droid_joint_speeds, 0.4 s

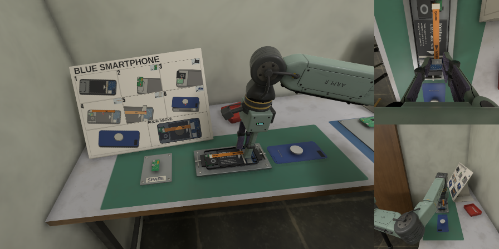R joints 25 98 -75 102 -78 97 -15, 661 243 33, 0 10 -99, 100 8 0, 27. Torso joints 536. Camera 249 354 443, 79 10 -60, 5 -99 -11

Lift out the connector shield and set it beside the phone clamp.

[0.00, 0.00, 0.00, 0.01, 0.00, 0.00, 0.01, 0.79, 0.000]
